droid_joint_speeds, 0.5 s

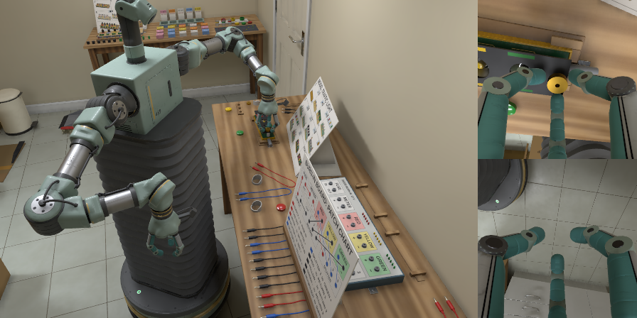R joints 16 75 -30 131 105 -111 157, 302 -383 107, -2 -2 -100, 29 -96 1, 35, tips 0 -25 147, 22 13 147, -22 13 147. L joints 82 80 -110 114 -125 76 -5, 348 446 73, 0 0 -100, 94 -34 0, 31, tips 0 24 146, 21 -12 147, -20 -12 147. Torso joints 433. Base. Camera 838 -1031 1016, -33 74 -58, 93 37 -4

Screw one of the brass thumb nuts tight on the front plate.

[0.00, 0.00, 0.00, 0.00, 0.00, 0.00, 0.00, 0.75, 0.000, 0.000, 0.000, 0.000, 0.000, 0.000, 0.000, 0.000, 0.000, -0.15, 0.01, 0.17, 0.01, -0.03, 0.04, 2.17, 0.78, 0.000, 0.000, 0.000, 0.000, 0.000, 0.000, 0.000, 0.000, 0.000, -0.001, 0.000, 0.000, 0.000]
